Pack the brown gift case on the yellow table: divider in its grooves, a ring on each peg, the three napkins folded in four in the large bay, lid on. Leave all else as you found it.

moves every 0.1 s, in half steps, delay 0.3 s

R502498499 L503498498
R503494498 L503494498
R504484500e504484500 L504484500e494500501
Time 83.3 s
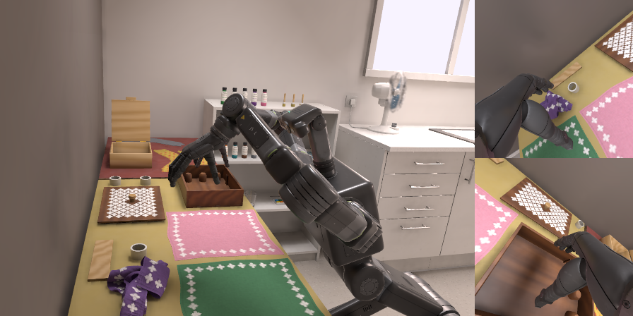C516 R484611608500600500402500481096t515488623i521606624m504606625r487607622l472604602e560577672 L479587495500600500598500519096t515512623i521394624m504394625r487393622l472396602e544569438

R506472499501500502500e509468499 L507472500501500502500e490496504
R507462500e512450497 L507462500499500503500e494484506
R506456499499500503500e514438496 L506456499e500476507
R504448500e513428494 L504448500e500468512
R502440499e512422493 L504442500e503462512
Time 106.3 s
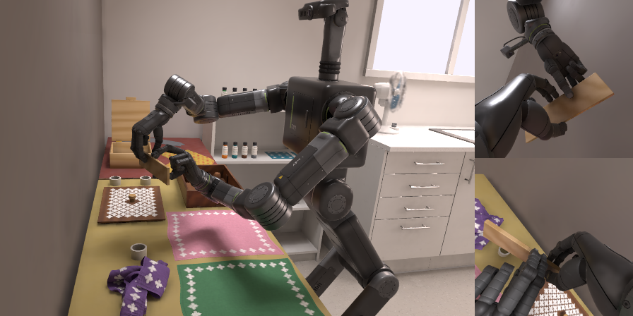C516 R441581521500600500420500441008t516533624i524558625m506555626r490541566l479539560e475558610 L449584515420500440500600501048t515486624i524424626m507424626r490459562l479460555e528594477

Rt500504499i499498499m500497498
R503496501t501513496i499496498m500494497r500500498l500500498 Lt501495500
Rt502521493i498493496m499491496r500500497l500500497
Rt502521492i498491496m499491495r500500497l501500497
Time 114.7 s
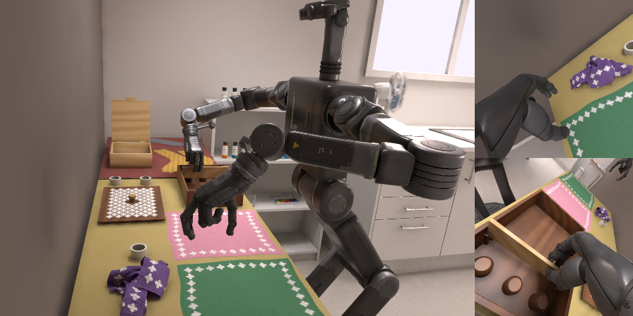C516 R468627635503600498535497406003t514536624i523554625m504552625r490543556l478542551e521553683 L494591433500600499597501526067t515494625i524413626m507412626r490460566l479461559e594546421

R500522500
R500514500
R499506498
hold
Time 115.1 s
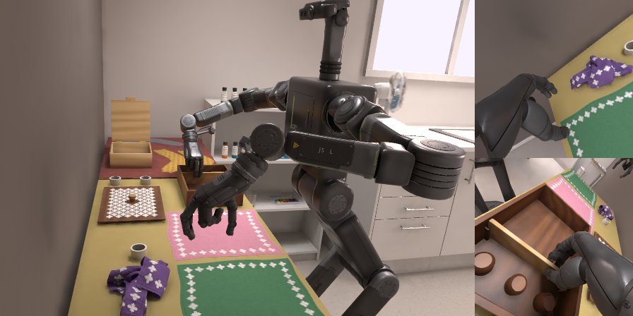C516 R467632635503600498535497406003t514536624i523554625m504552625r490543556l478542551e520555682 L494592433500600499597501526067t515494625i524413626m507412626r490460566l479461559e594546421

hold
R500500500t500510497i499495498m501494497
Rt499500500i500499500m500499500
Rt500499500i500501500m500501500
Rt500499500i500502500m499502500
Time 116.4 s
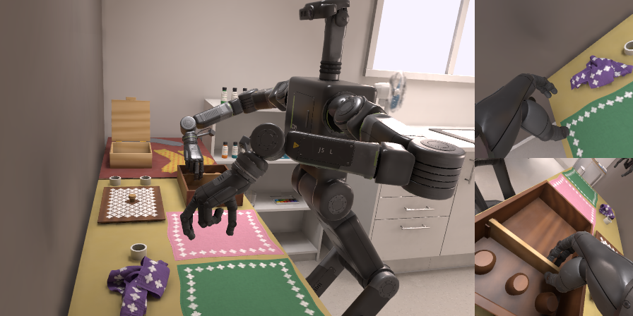C516 R467633635503600498535497406019t515528625i524563625m505562625r490542559l478541554e519556682 L494592433500600499597501526067t515494625i524413626m507412626r490460566l479461559e594546421

R498422501r500500502
R500404500l500500501
R500420500r500499501l500500501
R500454500r500499501
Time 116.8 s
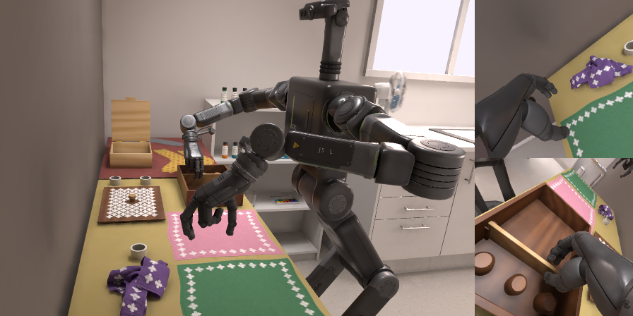C516 R467628634503600498535497406020t515529625i524564625m506565625r490541564l478540557e521553683 L494592433500600499597501526067t515494625i524413626m507412626r490460566l479461559e594546421

hold
hold
Rl501499501
hold
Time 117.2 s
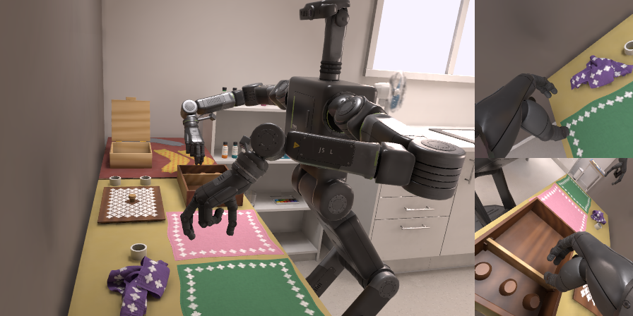C516 R467615635503600498535497406020t515529625i524564625m506565625r490540566l478540558e522549684 L494592433500600499597501526067t515494625i524413626m507412626r490460566l479461559e594546421

hold
Rt500499500i500502501m500499500
Rt499490502i499512503m500493496
Rt500476502i498526502m499482477
Rt500466499i494532499m500480461
Rt501469497i495528496m500489459
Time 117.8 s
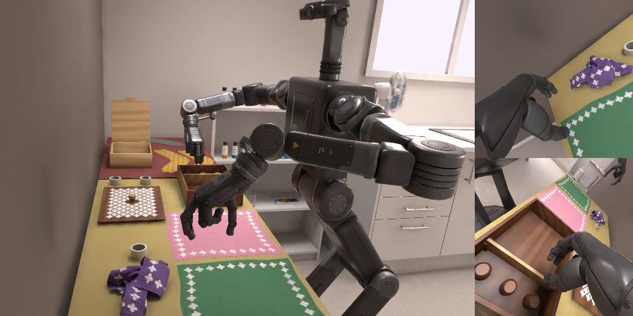C516 R467615635503600498535497406024t515527625i523569627m506562624r490540566l479539559e522549684 L494592433500600499597501526067t515494625i524413626m507412626r490460566l479461559e594546421

Ri494515496m501497478
Rt500492498m501499492
Rm500501496
hold
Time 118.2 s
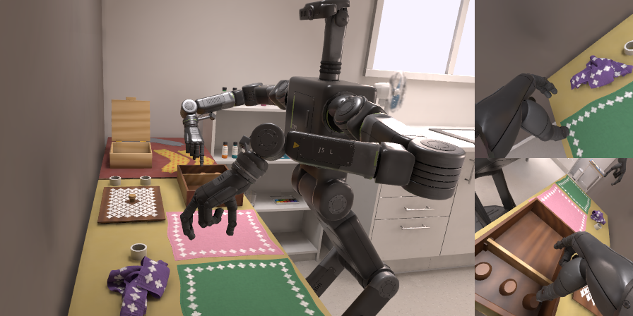C516 R467615635503600498535497406068t515490624i517603625m506543578r490540566l479539559e522549684 L494592433500600499597501526067t515494625i524413626m507412626r490460566l479461559e594546421

R487498498500512500500t500505501i500494501
R466498498500532500500t500510501i500489501
R441500496503554501500t500512501i500488501
R422500496503568501500t500513500i500488500
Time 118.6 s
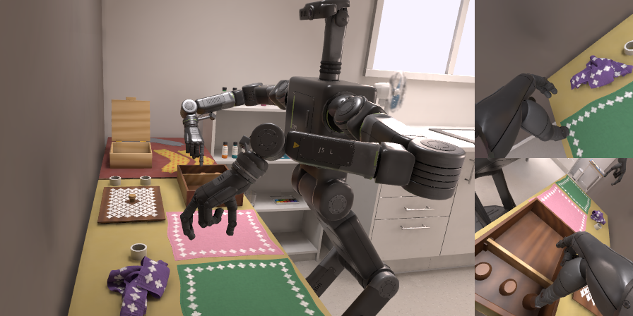C516 R467615635503600498533497406069t515489623i515603624m506544575r490540566l479539559e522549684 L494592433500600499597501526067t515494625i524413626m507412626r490460566l479461559e594546421

R415500496503574501500t500512500i500488500
R412500495501578502500t500506500i500495500
R412500495501578502500t500506500i500496500
R410500494501580502500t500503500i500496500
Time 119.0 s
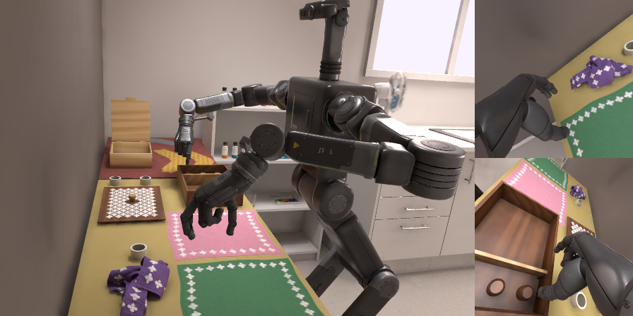C516 R453615634502600498492499400044t515506624i515586625m506544575r490540566l479539559e521550683 L494592433500600499597501526067t515494625i524413626m507412626r490460566l479461559e594546421

R410500494501580502500t500509500i500490500m501500498r500500498l500500499
R411500493503580501500t500499500i500499500m501500500r500501500l500500501e473512483
R411500493504580502500t500499500r500500501l500500501e466512479
R411498493504580502500t500498500m500500501r500500501e456518471
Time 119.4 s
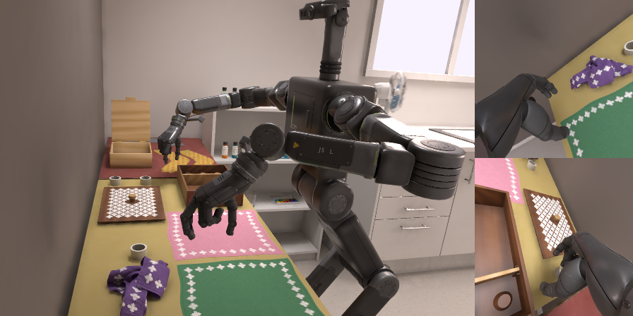C516 R436616633501600498443499418034t515512624i515579625m506544574r490540566l479539559e518553681 L494592433500600499597501526067t515494625i524413626m507412626r490460566l479461559e594546421

R420512495504572502500e456524466
R434534496501558502500
R457560498501540502500
R478576499503520501500
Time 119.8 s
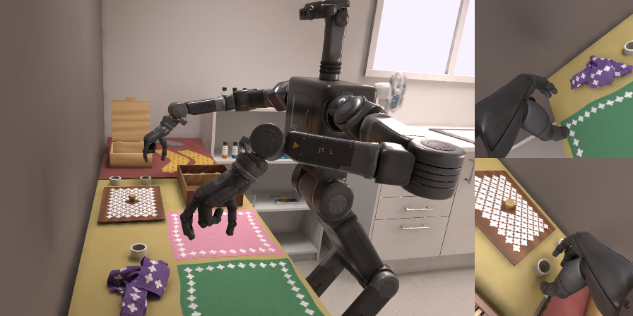C516 R419616632501600499410500457036t515512625i515581625m507544574r490540566l479539560e510556676 L494592433500600499597501526067t515494625i524413626m507412626r490460566l479461559e594545421

R496566500
R501538502
hold
hold
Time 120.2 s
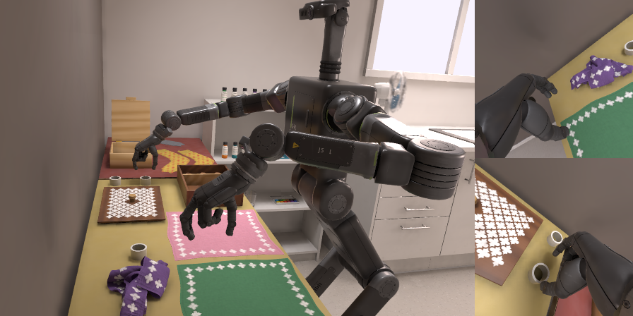C516 R414629631501600500403501474036t515512625i515581625m507544574r490540566l479539560e506563670 L493592433500600499597500526067t515494625i524413626m507412626r490460566l479461559e594545421

hold
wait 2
R501498502
hold
hold
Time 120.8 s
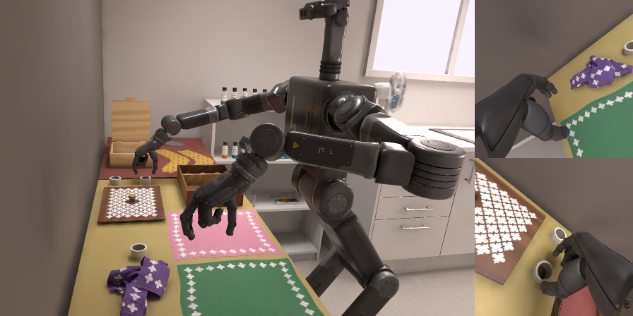C516 R414631632500600500403500474036t515512625i515581625m507544574r490540566l479539560e506564670 L493592433500600499597501526067t515494625i524413626m507412626r490460566l479461559e594545421

hold
R503512501
R503524501498500501500
R503534501
R500530500
R502522499
hold
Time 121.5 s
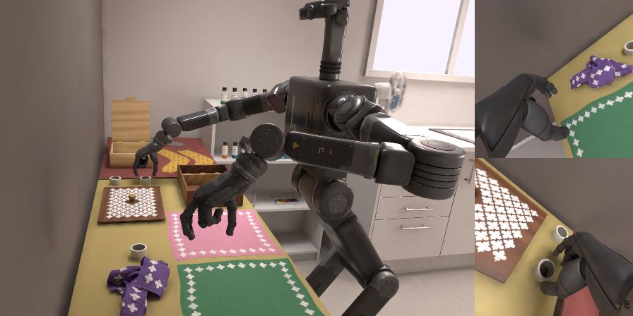C516 R414634632500600500403500474036t515512625i515581625m507544574r490540566l479539560e506565670 L494592433500600499597501526067t515494625i524413626m507412626r490460566l479461559e594545421

hold
hold
Rt500506500i500494500
Rt500512500i500489500
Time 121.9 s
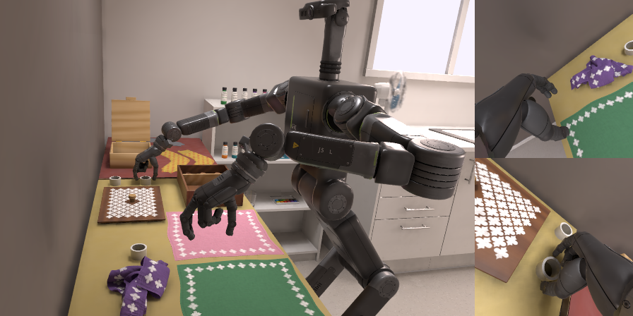C516 R414637632500600500403500474036t515512625i515581625m507544574r490540566l479539560e506566669 L494592433500600499597501526067t515494625i524413626m507412626r490460566l479461559e594545421

Rt500504500i500497500m500500499r500500499l500500499
Rt500508499i500494499m500500497r500500497l500500498
Rt500511498i501489498l501500497
Rm500500497r500500497
Rt501511498i502488498m500500497r500500497l501501497
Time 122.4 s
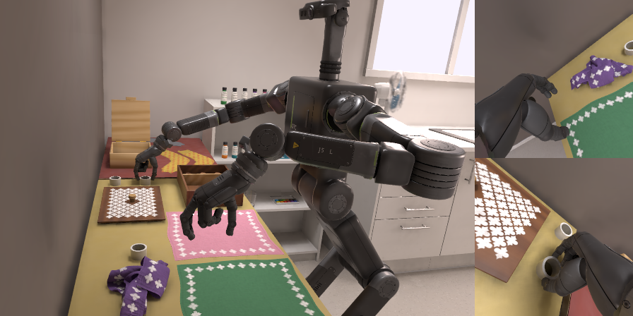C516 R414637632500600500403500474026t515519625i515575625m507544573r490540565l478539559e506566669 L493592433500600499597501526067t515494625i524413626m507412626r490460566l479461559e594545421

Rm500500497r500500497
R500478500i501488498m500500497r500500497l500500498
R500446500m500500497r500500497l500500498
R507412503500498500500
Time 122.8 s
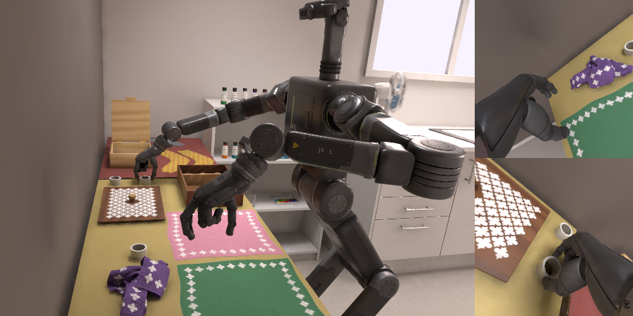C516 R414637632500600500403500474024t515520624i516574625m507544569r490540561l479540555e506566669 L493592433500600499597501526067t515494625i524413626m507412626r490460566l479461559e594545421

R518400506500492500500t500511498m500500497r500501498l500501498
R543412513500478500500
R575442522500462500500
R604472532500448500500m500501498r499501498l500501498
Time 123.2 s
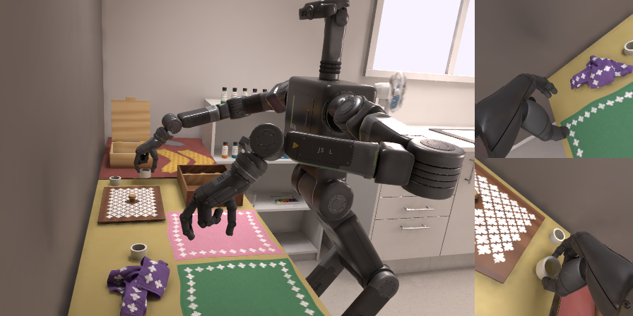C516 R415624632500600500404500472024t515520624i515574625m507544566r490540558l479540553e508561673 L493592433500600499597500526067t515494625i524413626m507412626r490460566l479461559e594545421

R621490536499438498500
R629496538499434498500
R629500538499434498500r500502499
R614504533500440500500
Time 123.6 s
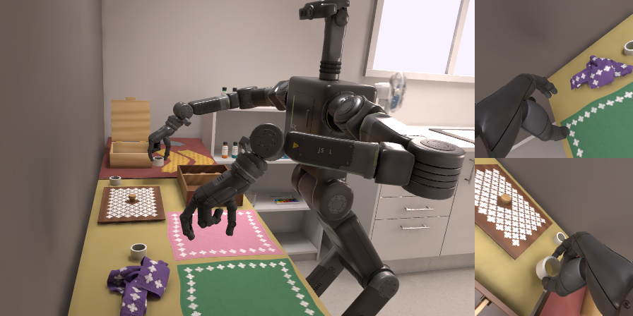C516 R433616638500600500417500444025t515520624i515574625m507545563r490541556l478542551e521549683 L493592433500600499597501526067t515494625i524413626m507412626r490460566l479461559e594545421

R586512525500454500500
R554514516499470498500
hold
hold
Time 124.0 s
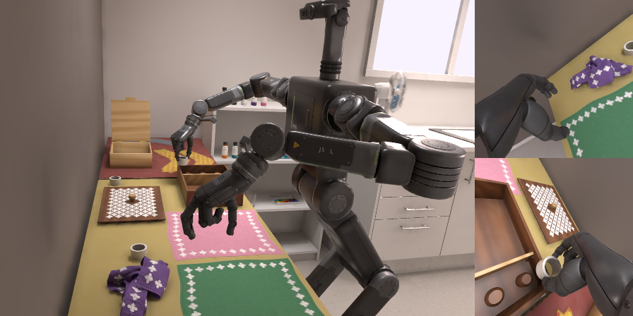C516 R455617644499600500445500417025t515520624i515574625m507545563r490543555l478542551e532536688 L494591433500600499597501526067t515494625i524413626m507412626r490460566l479461559e594545421

R500500500
hold
R502504499
R502524499
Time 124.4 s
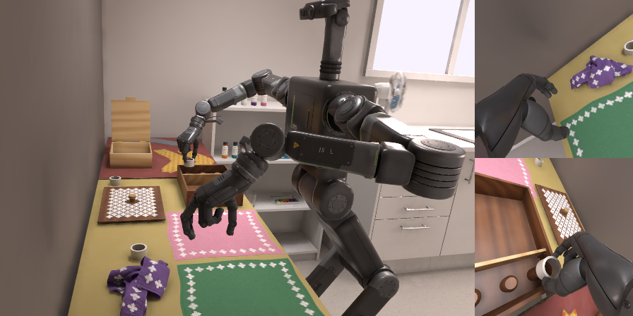C516 R458618645500600500450500414025t515520624i515574625m507545563r490543555l478542551e533535688 L494591433500600499597501526067t515494625i524413626m507412626r490460566l479461559e594545421

R502548499
R500560500
R500558500
R500552500
R500548500
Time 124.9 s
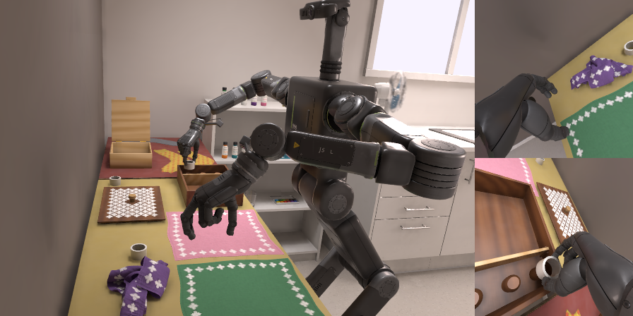C516 R458624645500600500450500414025t515520624i515574625m507545563r490543555l478542551e531538688 L494591433500600499597501526067t515494625i524413626m507412626r490460566l479461559e594545421

R500530500
R500512500
hold
hold
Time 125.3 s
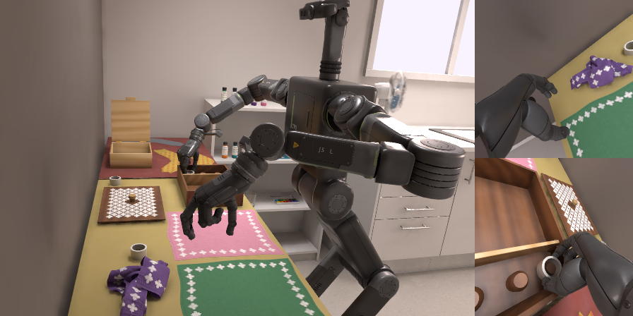C516 R458634645500600500450500414025t515520624i515574625m507545563r490543555l478542551e528543687 L494591433500600499597501526067t515494625i524413626m507412626r490460566l479461559e594545421

Rt500505499i501494499
Rt501500500i500499500
Rt500499500i500501500
Rt500499500i500502500
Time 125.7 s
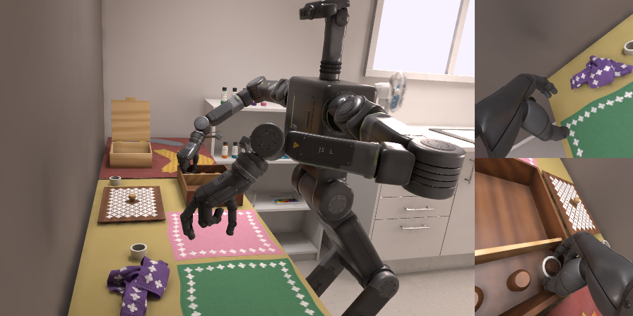C516 R458635645500600500450500414025t515520624i515574625m507545563r490543555l478542551e528543687 L494591433500600499597501526067t515494625i524413626m507412626r490460566l479461559e594545421

Rt500498500i500502500
hold
R499480498
R499446498
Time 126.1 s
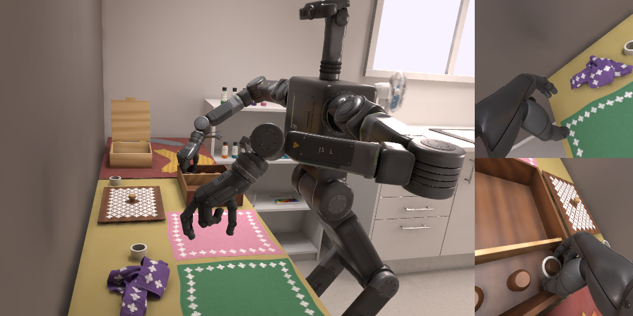C516 R458635645500600500450500414028t515518624i515576625m507545563r490543555l478542551e528543687 L494591433500600499597501526067t515494625i524413626m507412626r490460566l479461559e594545421

R489416497500504500500t500499500m500499503r500499502l500499501
R473406493500512500500m500499507r500498506l501498505
R444424485500528500500m500498507r500499504l500499504
R410456475500546500500m500500506r500497504l501498504
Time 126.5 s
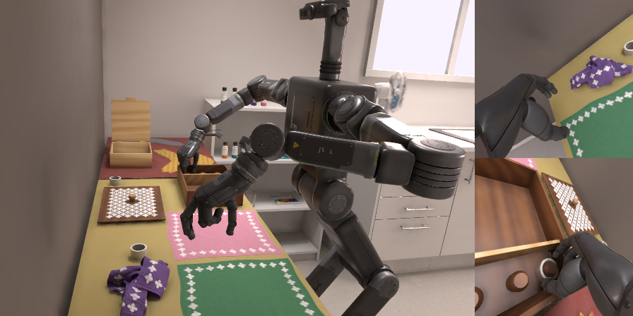C516 R458629645500600500450500414029t515517624i515577625m507545563r490543556l478542551e530539688 L494591434500600499597501526067t515494625i524413626m507412626r490460566l479461559e594545421

R384484468500558500500m500500505r500498504l501499504
R369496463500566500500l501500504e428574467
R365498463500568500500r500500502e415570453
R365498463500568500500r500500502
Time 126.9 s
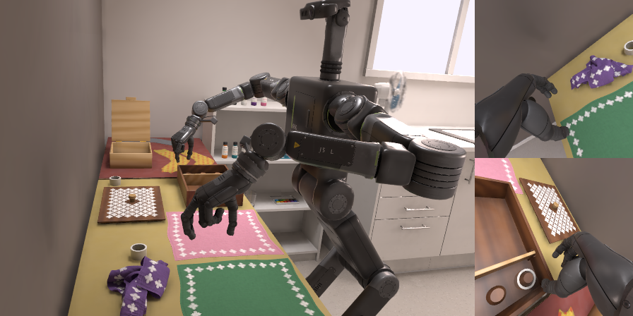C516 R446616642500600500432500427029t515516624i515577625m507543571r490540561l479539556e526544686 L494591433499600499597501526067t515494625i524413626m507412626r490460566l479461559e594545421

R368498464501568502500l500500501
R368500464501568502500r500501501
R367500462501568502500r500501501
R365500463501568502500
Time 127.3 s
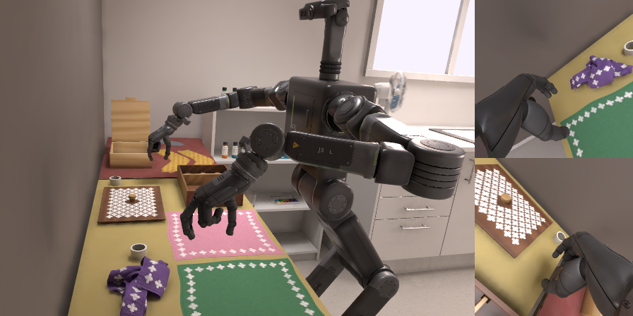C516 R420616635501600499407501463029t515516624i515577625m507543574r490539565l479539559e510557676 L493592433500600499597501526067t515494625i524413626m507412626r490460566l479461559e594546421

R381514467503560501500
R405538471503550501500
R442562482503532501500
R474574492
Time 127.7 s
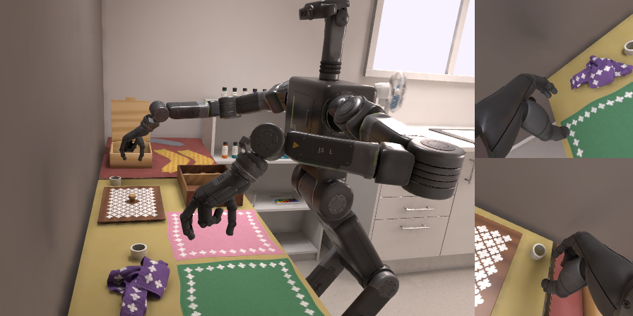C516 R394616628500600499400500507029t515516624i515577625m507543574r490540566l479539560e490564653 L493592433500600499597501526067t515494625i524413626m507412626r490460566l479461559e594545421

R496562500501504502500
R502536503
hold
R501500502
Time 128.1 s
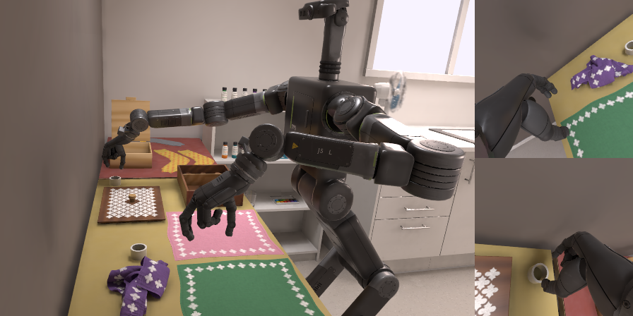C516 R384628625501600500403501526029t515516624i515577625m507543574r490540566l479539560e483568638 L493592433500600499597500526067t515494625i524413626m507412626r490460566l479461559e594545421

hold
R503500501t500497500i500503500
R504512502t500496500i500504500
R504524502i500504500
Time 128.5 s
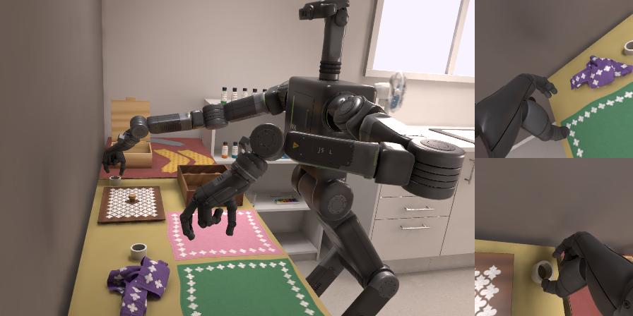C516 R384631625500600500403500526029t515516624i515577625m507543574r490540566l479539560e483569637 L493592433500600499597500526067t515494625i524413626m507412626r490460566l479461559e594545421

R504532502
R503530501
hold
R503506501
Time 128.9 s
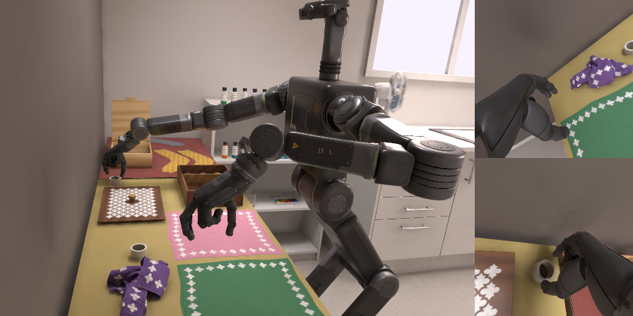C516 R384634625500600500403500526035t515513624i515581625m507543574r490540566l479539560e483570635 L493592433500600499597500526067t515494625i524413626m507412626r490460566l479461559e594545421

R500498500501500502500
hold
hold
hold
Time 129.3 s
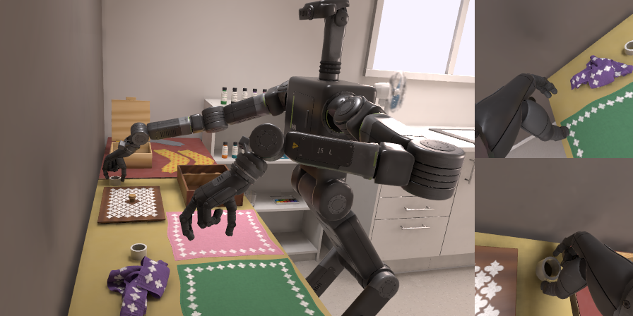C516 R384637625500600500403500526035t515512624i515582625m507543574r490540566l479539560e483571634 L493592433500600499597500526067t515494625i524413626m507412626r490460566l479461559e594545421

Rt500507500i500494500
Rt500512500i500489500
Rt500503500i500498500
Rt501506499i501495499m500500499r500500499l500500499
Rt501509498i501491498m500500497r500500497l500500497
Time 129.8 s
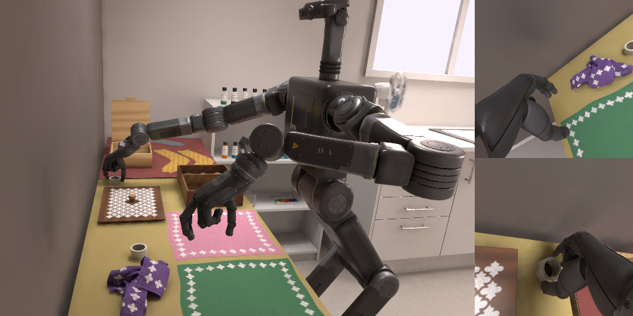C516 R384637625500600500403500526030t515516624i515578625m507543574r490540566l479539560e483571634 L493592433500600499597500526067t515494625i524413626m507412626r490460566l479461559e594545421

Rt501511498i501489498l501500497
Ri501489499m500500497r500500497
Rt500510499m500500497r500500497l501501498
R503480501m500500497l500500498e499488514
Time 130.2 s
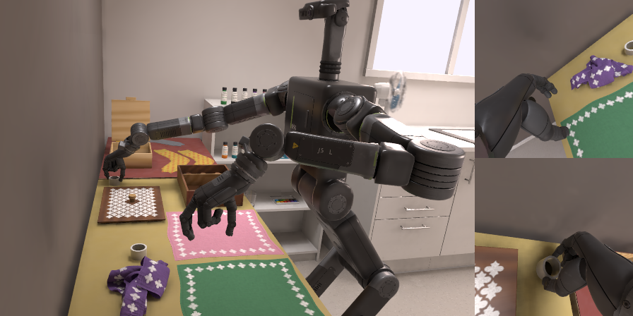C516 R384637625500600500403500526024t515521624i515575625m507543572r490540564l479539558e483571634 L493592433500600499597500526067t515494625i524413626m507412626r490460566l479461559e594545421

R503448501m500500497r500500497l500500498
R507418503500498500500t501511498m500500497l500500498
R516402507500496500500m500500497r500501497l500501498
R538412512500488500500
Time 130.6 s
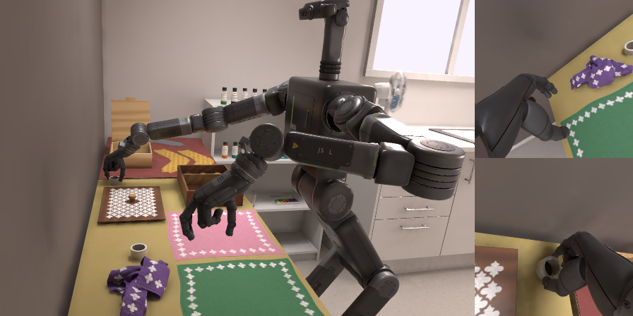C516 R384635625500600500403500526024t515520624i515574625m507544568r490540561l479540555e483569637 L493592433500600499597500526067t515494625i524413626m507412626r490460566l479461559e594546421

R566436520499478498500m500501498r500501498l500501498
R594466527499468498500
R613486532499462498500e585476617
R623498533499460498500m500501499r499501499l500501499
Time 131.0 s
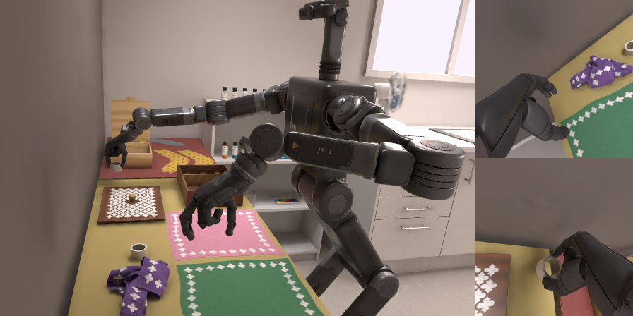C516 R389619626499600501402499521023t515521624i515574625m507544565r490541558l479541553e489564651 L493592433500600499597500526067t515494625i524413626m507412626r490460566l479461559e594545421

R629500534499458498500
R628500532499456498500
R626500533499456498500
R624500534499458498500
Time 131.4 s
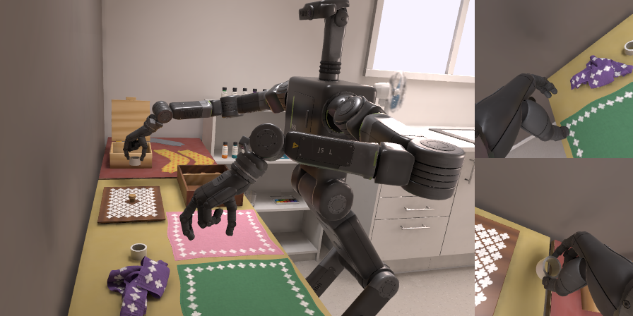C516 R410616632500600501400500497024t515521624i515574625m507545563r490542556l478542551e506559673 L493592433500600499597500526067t515494625i524413626m507412626r490460566l479461559e594546421

R624500534499458498500
R626500533497456499500
R626500533497456499500
R623500533500458500500
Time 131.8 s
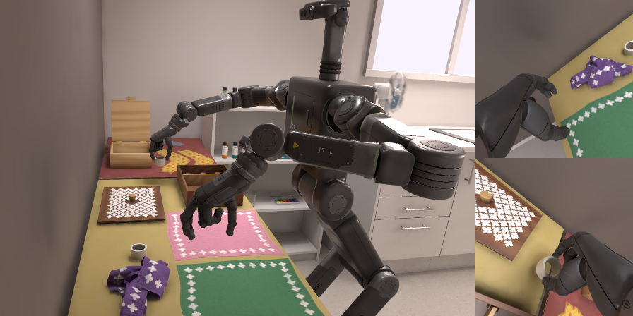C516 R434616639500600501405500469024t515521624i515574625m507545563r490542556l478542551e525545686 L494592433500600499597501526067t515494625i524413626m507412626r490460566l479461559e594546421

R619500533500458500500e576428510
R606504531500464500500
R580510524497472499500
R549514515499482498500
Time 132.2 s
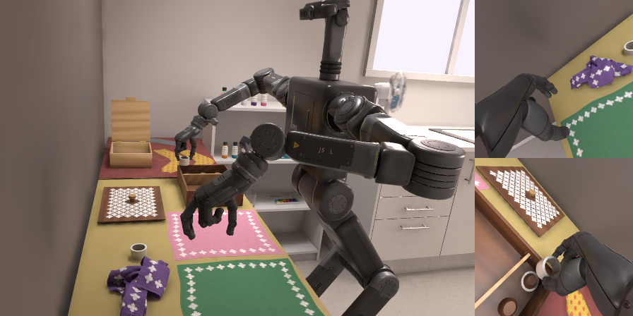C516 R459616645499600501418500443024t515521624i515574625m507545563r490542556l478542551e540528689 L494591433500600499597501526067t515494625i524413626m507412626r490460566l479461559e594546421

hold
hold
hold
hold
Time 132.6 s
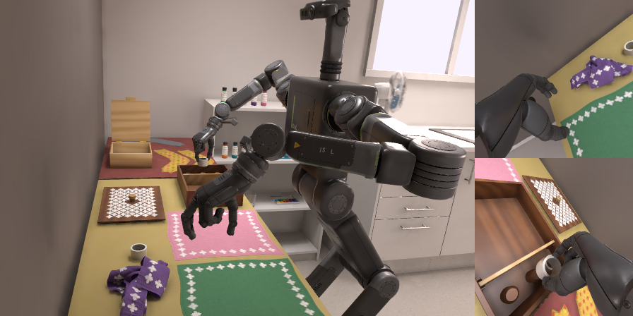C516 R473618649499600500429499429024t515521624i515574625m507545563r490542556l478542551e547525690 L494591433499600499597501526067t515494625i524413626m507412626r490460566l479461559e594545421

hold
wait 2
R497500499
hold
hold
